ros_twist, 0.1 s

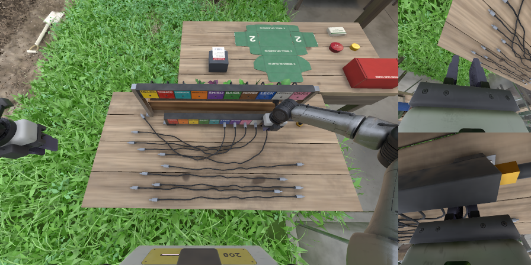R 516 -354 52, 0 0 -100, -1 -100 0, 12. L 330 451 334, 0 0 -100, 34 -94 0, 25. Base. Head 0 69. Camera 216 0 739, 36 0 -93, 0 -100 0

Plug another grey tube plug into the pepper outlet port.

right_twist: {linear: {x: 0.000, y: 0.000, z: 0.000}, angular: {x: 0.00, y: 0.00, z: 0.00}}
right_gripper: {position: 0.025}
left_twist: {linear: {x: 0.000, y: 0.000, z: 0.000}, angular: {x: 0.00, y: 0.00, z: 0.00}}
left_gripper: {position: 0.025}
cmd_vel: {linear: {x: 0.000, y: 0.000}, angular: {z: 0.00}}
head: {pan: 0.00, tilt: 0.00}
